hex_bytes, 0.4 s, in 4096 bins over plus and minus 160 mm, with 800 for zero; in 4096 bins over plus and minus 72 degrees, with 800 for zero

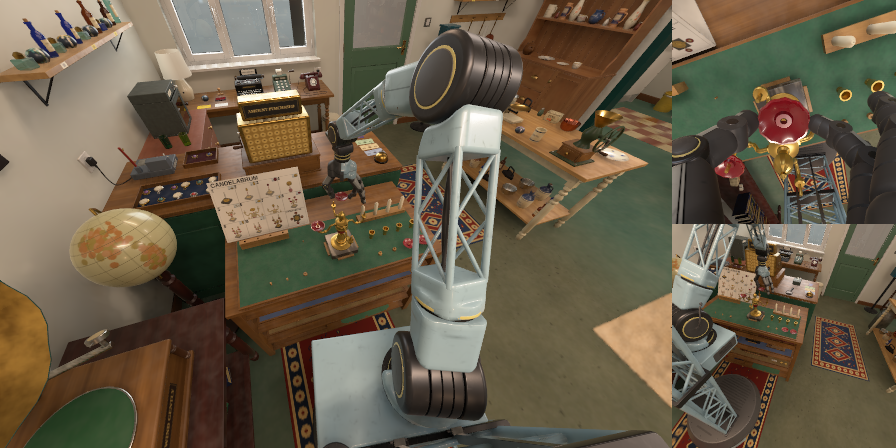R 24 645 732, 0 100 -1, 100 0 -4, 52, tips 0 -39 176, 30 95 177, 0 36 178, -30 94 176. Base. Head -8 49. Camera 910, 0 75 66, 100 0 0

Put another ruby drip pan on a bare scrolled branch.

7A16A48C1806803787C22800800800800800800800800800800800800800800800800800
